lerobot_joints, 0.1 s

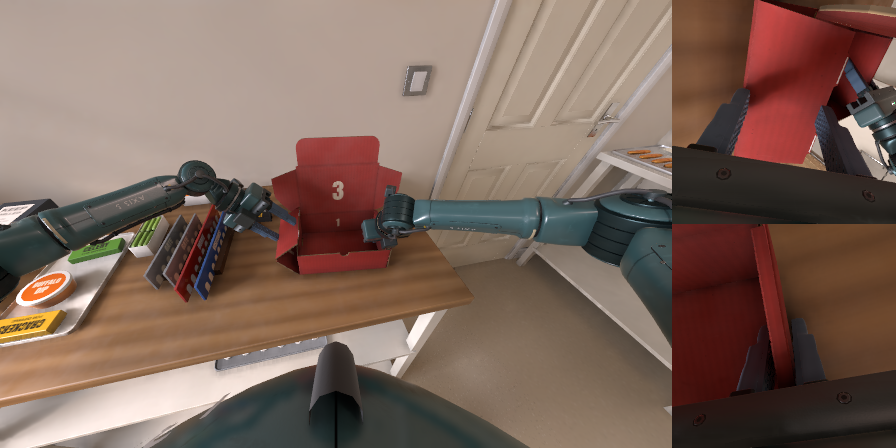R joints 83 33 -102 98 -130 65 -110, 555 -120 24, 52 0 -85, 12 -99 7, 15. L joints 72 49 -77 90 -67 59 -144, 517 134 97, 9 -69 -72, 8 -71 70, 59. Torso joints 402. Base. Head 0 42. Camera 109 2 476, 74 0 -67, 0 -100 0
{"right_j1.pos": 83.2, "right_j2.pos": 32.8, "right_j3.pos": -102.3, "right_j4.pos": 98.3, "right_j5.pos": -129.7, "right_j6.pos": 65.3, "right_j7.pos": -109.5, "right_grip.pos": 14, "left_j1.pos": 72.2, "left_j2.pos": 49.4, "left_j3.pos": -77.4, "left_j4.pos": 89.9, "left_j5.pos": -67.3, "left_j6.pos": 58.9, "left_j7.pos": -144.3, "left_grip.pos": 54, "t1.pos": 401.5, "forward.pos": 0.0, "left.pos": 0.0, "turn_left.pos": 0.0, "pan.pos": 0.0, "tilt.pos": 42.1}

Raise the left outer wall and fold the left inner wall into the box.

{"right_j1.pos": 82.3, "right_j2.pos": 32.0, "right_j3.pos": -102.9, "right_j4.pos": 97.7, "right_j5.pos": -131.4, "right_j6.pos": 65.0, "right_j7.pos": -108.1, "right_grip.pos": 14, "left_j1.pos": 73.1, "left_j2.pos": 43.7, "left_j3.pos": -80.2, "left_j4.pos": 88.4, "left_j5.pos": -70.9, "left_j6.pos": 56.6, "left_j7.pos": -140.0, "left_grip.pos": 54, "t1.pos": 398.8, "forward.pos": 0.0, "left.pos": 0.0, "turn_left.pos": 0.0, "pan.pos": 0.0, "tilt.pos": 42.1}
